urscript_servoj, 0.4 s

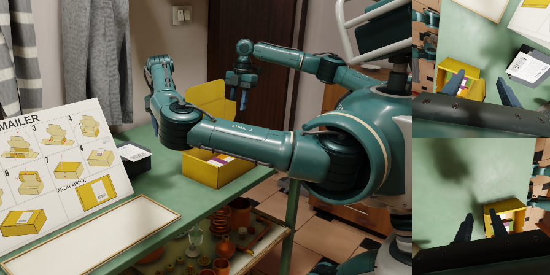R joints 98 26 -87 54 102 -97 -63, 597 -194 925, -4 17 -98, -100 -4 3, 36. L joints 98 31 -85 69 99 -95 -41, 569 175 928, 1 -15 -99, 98 18 -1, 69. Torso joints 263. Base. Camera -204 896 1359, 61 -70 -38, -75 -66 2
servoj([1.7131, 0.4624, -1.5223, 0.9371, 1.7801, -1.6860, -1.1005]) # right
rq_move(173) # right
servoj([1.7030, 0.5476, -1.4796, 1.2069, 1.7301, -1.6553, -0.7080]) # left
rq_move(95) # left
set_torso([0.263])
set_base([0.000, 0.000, 0.0000])

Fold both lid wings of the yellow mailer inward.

servoj([1.7137, 0.4630, -1.5225, 0.9380, 1.7799, -1.6865, -1.1001]) # right
servoj([1.6949, 0.4844, -1.4594, 1.0453, 1.7391, -1.6869, -0.9563]) # left
rq_move(118) # left
set_base([0.000, 0.000, 0.0001])
